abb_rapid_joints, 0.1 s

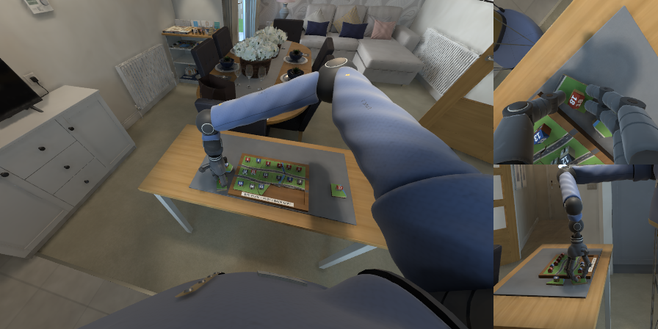R joints 90 8 -109 104 -72 -5 156, 620 126 48, -1 0 -100, 88 48 0, 34, tips 0 -29 176, 15 27 178, -15 28 178. Torso joints 775. Base. Camera 135 -4 765, 63 -1 -77, -2 -100 0
MoveAbsJ [89.6,8.0,-108.8,103.6,-71.7,-4.7,156.2], vmax, fine, tool0;
g_MoveTo 34.1;
Set_thumb [0.0,-29.2,176.5];
Set_index [15.2,27.1,178.0];
Set_middle [-15.2,27.7,178.1];
Set_torso [774.9];
Set_base [0.0,0.0,0.0];

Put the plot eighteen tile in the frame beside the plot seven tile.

MoveAbsJ [89.4,8.1,-108.9,103.5,-71.5,-5.0,156.1], vmax, fine, tool0;
g_MoveTo 34.2;
Set_thumb [0.0,-29.2,176.2];
Set_index [15.2,27.2,178.0];
Set_middle [-15.2,28.3,177.9];
